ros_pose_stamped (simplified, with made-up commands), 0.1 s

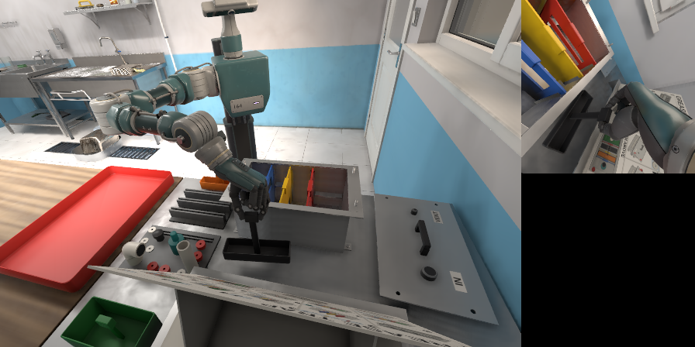R 651 -101 192, 32 -12 -94, 38 92 2, 15, tips 15 25 124, 15 67 125, 7 44 68, -10 40 60, -21 39 55. Base. Camera 1045 -152 587, -80 16 -58, 26 96 -9
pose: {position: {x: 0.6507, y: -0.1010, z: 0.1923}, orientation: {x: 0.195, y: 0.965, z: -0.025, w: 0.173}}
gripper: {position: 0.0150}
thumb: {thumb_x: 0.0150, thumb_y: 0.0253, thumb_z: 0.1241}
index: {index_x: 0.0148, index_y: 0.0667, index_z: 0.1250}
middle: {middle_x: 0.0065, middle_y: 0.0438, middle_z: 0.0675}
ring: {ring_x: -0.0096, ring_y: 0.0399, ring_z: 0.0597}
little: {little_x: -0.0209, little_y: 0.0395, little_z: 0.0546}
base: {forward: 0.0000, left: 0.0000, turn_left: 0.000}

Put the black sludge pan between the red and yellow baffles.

pose: {position: {x: 0.6562, y: -0.1030, z: 0.2473}, orientation: {x: 0.114, y: 0.978, z: -0.012, w: 0.175}}
gripper: {position: 0.0001}
thumb: {thumb_x: 0.0161, thumb_y: 0.0420, thumb_z: 0.1200}
index: {index_x: 0.0172, index_y: 0.0518, index_z: 0.1207}
middle: {middle_x: 0.0065, middle_y: 0.0438, middle_z: 0.0650}
ring: {ring_x: -0.0097, ring_y: 0.0400, ring_z: 0.0583}
little: {little_x: -0.0209, little_y: 0.0400, little_z: 0.0528}
